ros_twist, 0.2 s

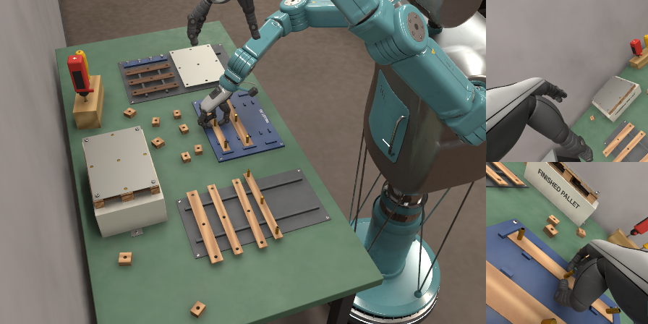R 592 -213 2, -2 7 -100, 98 18 0, 9, tips 18 30 107, 18 62 108, 7 45 63. L 606 144 535, 7 0 -100, -100 0 -7, 96, tips 15 12 123, 21 -106 124, 4 -106 125. Base. Camera 732 961 1016, -14 -70 -70, -98 19 0

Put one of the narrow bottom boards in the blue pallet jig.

right_twist: {linear: {x: 0.000, y: 0.000, z: -0.006}, angular: {x: 0.00, y: 0.00, z: 0.00}}
right_gripper: {position: 0.005}
right_thumb: {thumb_x: 0.003, thumb_y: -0.009, thumb_z: 0.009}
right_index: {index_x: 0.000, index_y: 0.015, index_z: 0.011}
right_middle: {middle_x: 0.000, middle_y: 0.000, middle_z: 0.000}
left_twist: {linear: {x: 0.000, y: 0.000, z: 0.000}, angular: {x: 0.00, y: 0.00, z: 0.00}}
left_gripper: {position: 0.096}
left_thumb: {thumb_x: 0.000, thumb_y: 0.000, thumb_z: 0.000}
left_index: {index_x: 0.000, index_y: 0.000, index_z: 0.000}
left_middle: {middle_x: 0.000, middle_y: 0.000, middle_z: 0.000}
cmd_vel: {linear: {x: 0.000, y: 0.000}, angular: {z: 0.00}}
